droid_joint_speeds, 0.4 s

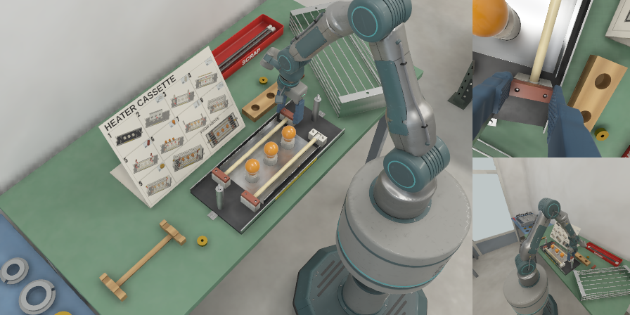R joints 5 26 122 1 25 83, 502 -38 52, 11 0 -99, 99 2 11, 55. Torso joints 173. Base. Camera -171 858 1347, 41 -41 -82, -72 -69 -2

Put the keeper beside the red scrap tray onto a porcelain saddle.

[0.00, -0.02, 0.04, 0.01, -0.06, -0.01, 0.22, 0.001, 0.000, 0.000, 0.000]
